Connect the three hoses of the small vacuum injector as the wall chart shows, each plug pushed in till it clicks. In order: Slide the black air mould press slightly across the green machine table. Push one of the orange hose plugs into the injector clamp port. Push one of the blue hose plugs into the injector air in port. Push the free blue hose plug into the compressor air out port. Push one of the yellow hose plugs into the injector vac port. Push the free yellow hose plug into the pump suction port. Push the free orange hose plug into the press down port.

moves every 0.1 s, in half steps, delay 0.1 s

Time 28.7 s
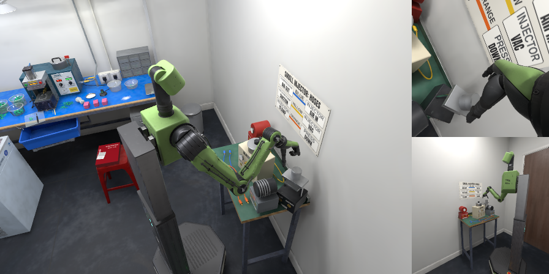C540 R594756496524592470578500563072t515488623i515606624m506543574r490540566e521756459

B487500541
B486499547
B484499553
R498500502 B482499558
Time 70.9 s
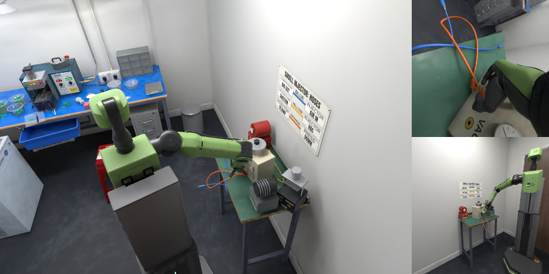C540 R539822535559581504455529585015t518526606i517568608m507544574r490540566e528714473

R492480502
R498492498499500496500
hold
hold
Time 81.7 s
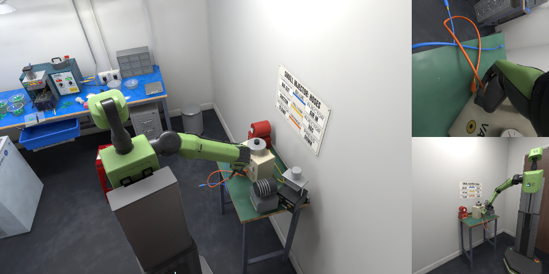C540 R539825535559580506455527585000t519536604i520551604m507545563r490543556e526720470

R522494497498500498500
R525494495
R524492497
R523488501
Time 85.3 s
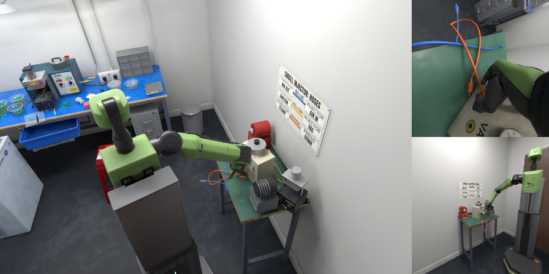C540 R539824535561579505455529585015t517526606i517568608m506543574r490540566e527719471

R489468504494494483500
R492480502
R498492500499500496500
R500498500
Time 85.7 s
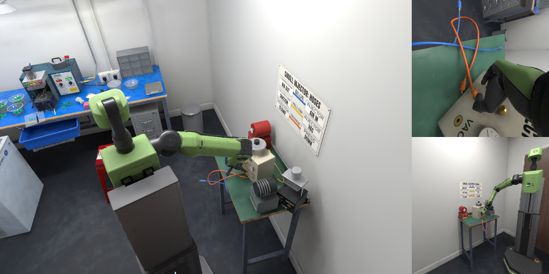C540 R537818536569572505456536582014t517526607i517568608m506543574r490540566e528713474

hold
hold
hold
hold
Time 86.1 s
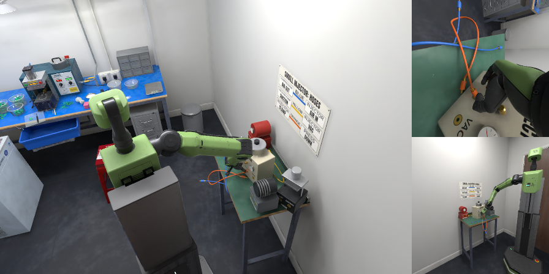C540 R537818537569572505456536582014t517526607i517568608m506543574r490540566e528713475

hold
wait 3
R477492515504502507500
R451482531510504516500
R428476548514508526500
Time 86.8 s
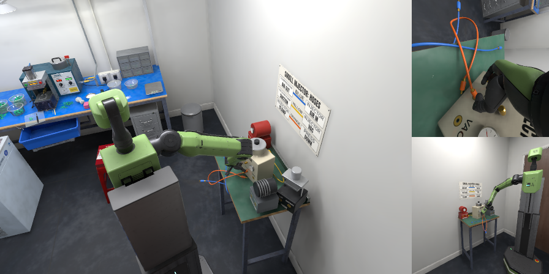C540 R535817538568573505456534583014t517526607i517568608m506543574r490540566e528713475

R414476559517510533500
R410476566520512539500
R412474568521512541500
R412472566521512541500
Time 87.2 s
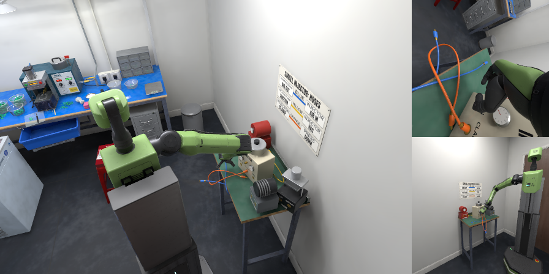C540 R518813549550586510457514589014t517526607i517568608m506543574r490540566e528712480

R410472566521512541500
R410472566521512543500
R412472566519512543500
R411470564519512543500
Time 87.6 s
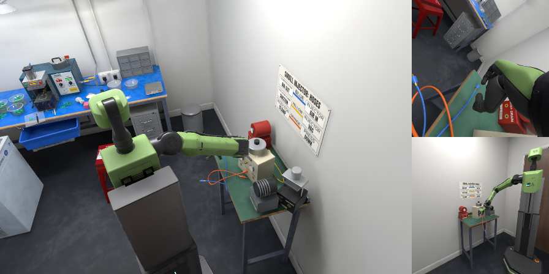C540 R498807563523595520465489593014t517526607i517568608m506543574r490540566e525719481

R415470561519512543500
R431476551516510536500
R453484537511506524500
R476492519
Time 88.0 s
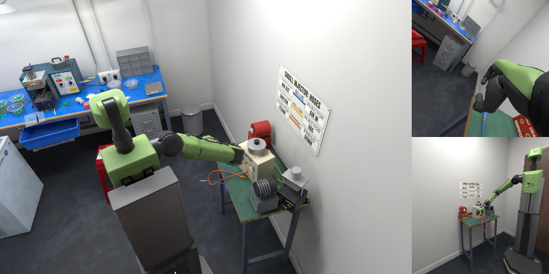C540 R479801576497595531480469593014t517526607i517568608m506543574r490540566e518730481

hold
hold
R500500500
hold
B505500500
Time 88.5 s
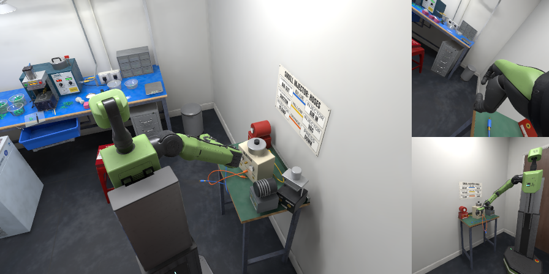C540 R476800579492594534482465592014t517526607i517568608m506543574r490540566e516733481

B513500500
B522500500
B530500500
B539500501
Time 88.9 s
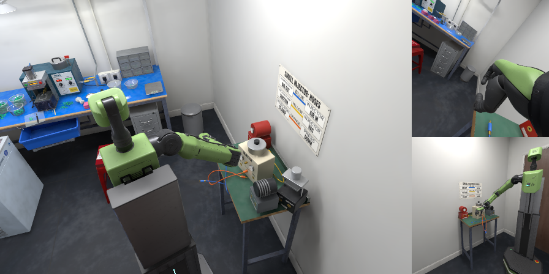C540 R474799582492594534482465592014t517526607i517568608m506543574r490540566e514733485

B547500501
B553500500
B559500500
B564500500
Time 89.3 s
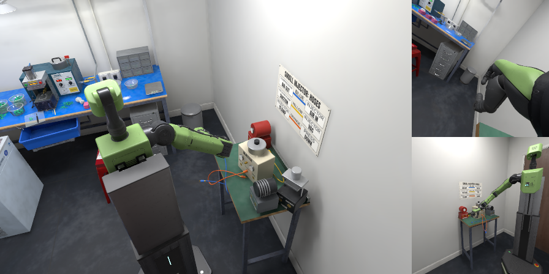C540 R465800599493594534482465592014t517526607i517568608m506543574r490540566e505733502

B568500500
B569500499
B570500499
B570500499
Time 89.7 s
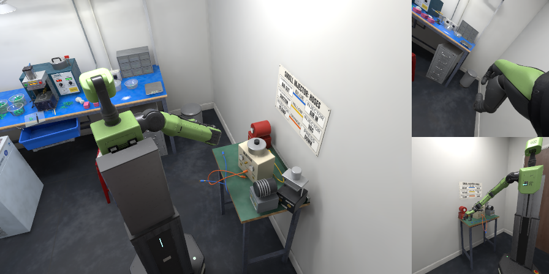C540 R451800624493594534482465592014t517526607i517568608m506543574r490540566e491733526

B569500500
B567500500
B564500500
B558500499
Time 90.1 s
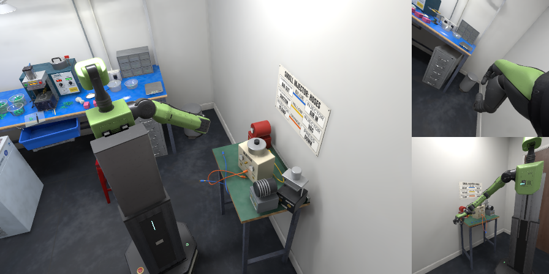C540 R437800650493594534483465592014t517526607i517568608m506543574r490540566e477733552

B552500499
R502498498500500502500 B545500499
B538500500
B529500500
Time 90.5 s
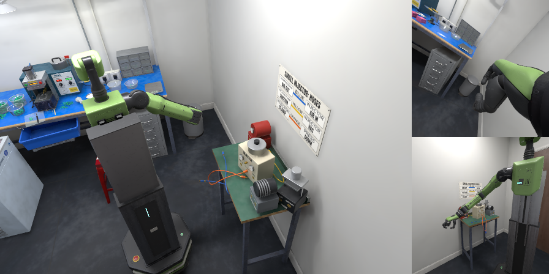C540 R426800670492594534483466592014t517526607i517568608m506543574r490540566e466733572

B521500500
B512500500
B504500498
B499500491
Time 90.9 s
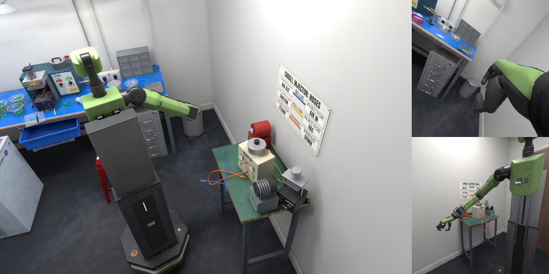C540 R421800679492594534483466592014t517526607i517568608m506543574r490540566e461733581

B499500480
B500500469
B500500460
R500500500 B500500451
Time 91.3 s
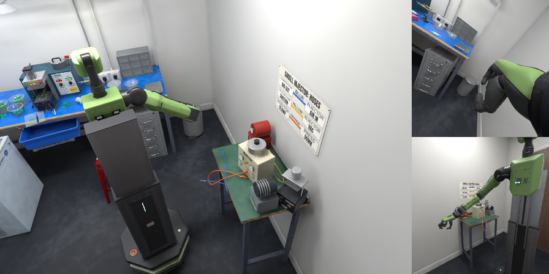C540 R429800675494594534488465593014t517526607i517568608m506543574r490540566e464733576

R502500498 B500500443
R503500497500502500500 B500500435
B500500429
B500500425
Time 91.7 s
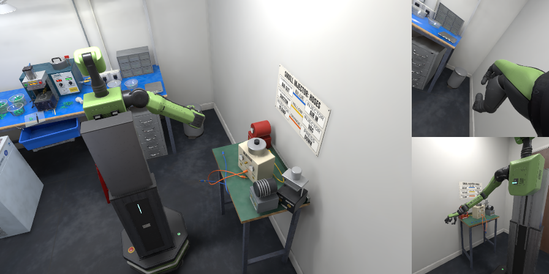C540 R454800663500594534503466594014t517526607i517568608m506543574r490540566e471733559

B500500422
B500500420
B500500418
B500500419
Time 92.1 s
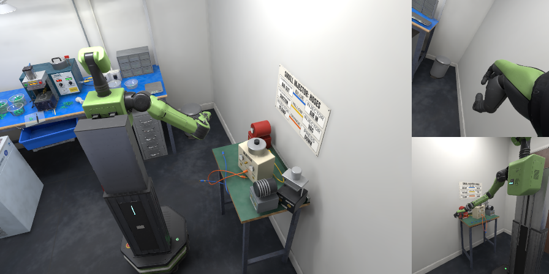C540 R484800639508594534525466590014t517526607i517568608m506543574r490540566e477733534

B500500421
B500500425
B500500430
B500500436
